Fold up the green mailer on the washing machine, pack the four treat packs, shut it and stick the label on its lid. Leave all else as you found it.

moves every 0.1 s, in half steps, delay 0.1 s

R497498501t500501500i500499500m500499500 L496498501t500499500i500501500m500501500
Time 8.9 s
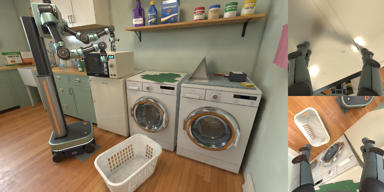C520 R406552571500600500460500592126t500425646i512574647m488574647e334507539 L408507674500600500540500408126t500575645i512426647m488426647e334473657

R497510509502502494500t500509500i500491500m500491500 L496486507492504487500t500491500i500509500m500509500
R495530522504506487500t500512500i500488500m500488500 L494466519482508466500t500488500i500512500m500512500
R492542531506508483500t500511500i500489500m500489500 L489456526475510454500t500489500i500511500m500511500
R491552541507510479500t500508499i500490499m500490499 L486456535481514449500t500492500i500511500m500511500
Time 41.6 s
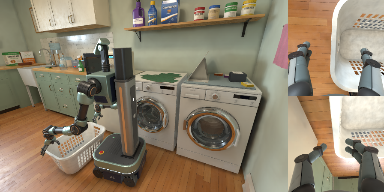C520 R344712617470594516454500411047t500467646i512532646m488532647e437644586 L280712495469594516547500588126t500575646i512427647m488427647e373639468

Rt500482503i500517503m500517503
Rt500470502i500532502m500532502
Rt500467499i500534499m500534499
Rt500475497i500523498m500523498
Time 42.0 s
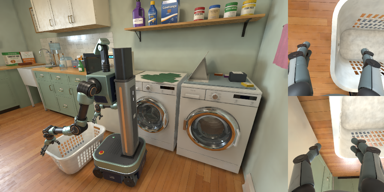C520 R344712617470594516454500411091t500445649i512554650m488554650e437644586 L280712495469594516547500588126t500576645i512426647m488426647e373639468

Rt500486497i500514497m500514497
Rt500493498
Rt500496499
Rt500498499
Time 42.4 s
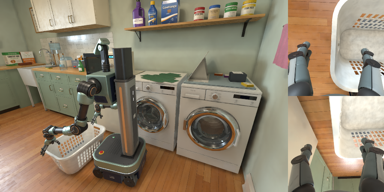C520 R344712617470594515454500411126t500426646i512573647m488573647e437644586 L280712495469594516547500588126t500576645i512426647m488426647e373639468

R500496500 L500496500
R500490500e499492497 L500490500e497492501
R500482500e499484497 L500482500e497482501
R500476500e499476497 L500476500e497476501
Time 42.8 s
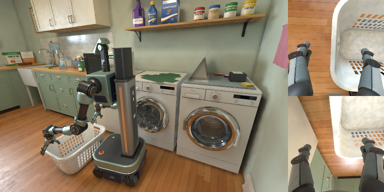C520 R344711617470594516454500411126t500425645i512573647m488574647e437643586 L279711495470594516547500588126t500576645i512426647m488426647e373638468

R500472500e499470497 L502470501e498470499
R500464500e499464497 L502464501e498464499
R503458499e501460498 L503458499e498460499
R503452499e501458498 L501452498e498458499
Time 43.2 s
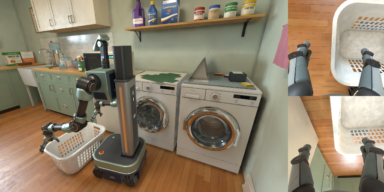C520 R344704617470594516453500411126t500425645i512573647m488574647e437637586 L279704495469594516547500588126t500576645i512426647m488426647e373632468

R502446501e501458498 L500444500e501458498
R500450500e500460500 L500448500e500458500
R500458500e498460499 L502458501e498460499
R500460500e498460499 L502460501e497458501
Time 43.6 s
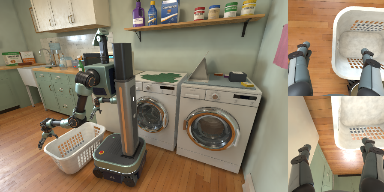C520 R344693617470594516454500411126t500425645i512573647m488574647e437628586 L279693495469594516547500588126t500576645i512426647m488426647e373623468

R502458501e500460500 L500458500e497458501
R502456501e500458500 L500456500e498458499
R502456501e501458498 L503456499e498458499
R500456500e499458497 L503456499e498458499
